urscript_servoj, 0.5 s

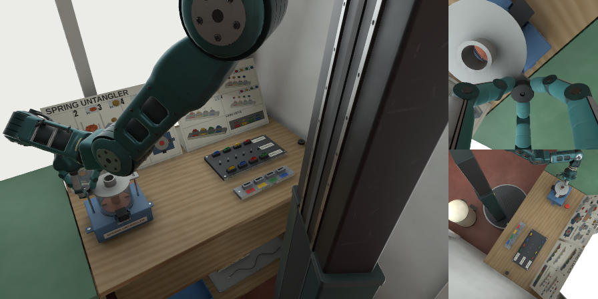R joints 23 34 59 -38 -106 -75, 473 -241 162, 0 0 -100, 71 70 0, 23, tips 0 -21 152, 16 9 151, -18 10 152. Torso joints 824. Base. Camera 107 386 759, -3 -80 -60, -100 4 0
servoj([0.4082, 0.5891, 1.0351, -0.6702, -1.8525, -1.3048])
rq_move(215)
set_thumb([0.000, -0.021, 0.152])
set_index([0.016, 0.009, 0.151])
set_middle([-0.018, 0.010, 0.152])
set_torso([0.824])
set_base([0.000, 0.000, 0.0000])

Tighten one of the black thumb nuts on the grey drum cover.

servoj([0.4227, 0.6518, 0.9189, -0.6198, -1.9338, -1.1097])
rq_move(241)
set_thumb([0.000, -0.009, 0.147])
set_index([0.004, 0.002, 0.145])
set_middle([-0.004, 0.003, 0.145])
set_base([0.000, 0.000, -0.0002])
